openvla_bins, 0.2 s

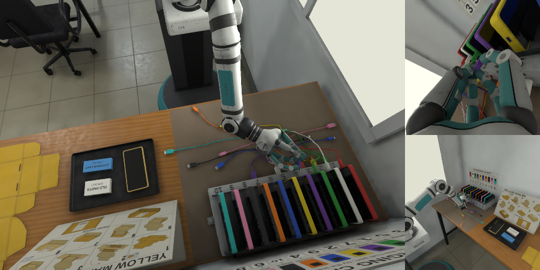R 325 75 696, 85 49 -20, 13 17 98, 0, tips 0 -6 147, 36 -13 146, 8 7 147, -2 4 150, -10 -3 152. Base. Camera 1599, -2 -39 -92

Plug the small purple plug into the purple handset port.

130 131 127 128 128 128 0 128 127 129 130 128 129 129 129 129 127 130 129 126 128 130 128 128 128
